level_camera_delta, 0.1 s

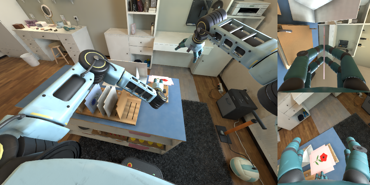R 292 269 542, 14 79 60, 76 30 -58, 112, tips 19 -66 131, 19 66 131, -19 66 131, -19 -66 131. L 128 451 461, 17 39 91, 8 -92 38, 0, tips 19 7 130, 19 -5 131, -19 -5 130, -19 7 130. Base. Head 17 50. Camera 1425, 0 76 64, 100 0 0

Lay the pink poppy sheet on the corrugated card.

R500500500500500500500t500500500i500500500m500500500r500500500 L500513500501501499500t500473482i500540463m500539464r500460466 B500500500
